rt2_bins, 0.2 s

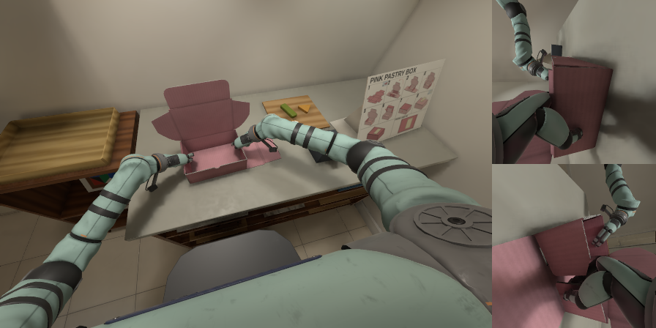R 539 -110 831, 47 5 -88, -10 100 0, 0, tips 12 32 104, 17 41 105, 2 42 104. L 521 118 842, 64 -7 -76, 0 100 -9, 7, tips 9 -32 102, 19 -52 104, 3 -52 104. Base. Head -14 53. Camera 104 -17 1398, 51 -15 -85, -25 -97 2

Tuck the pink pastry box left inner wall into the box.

0 128 128 128 128 128 128 255 128 128 128 128 128 128 128 128 128 128 128 133 128 128 128 254 129 127 127 128 129 127 128 129 128 128 128 128 128 128
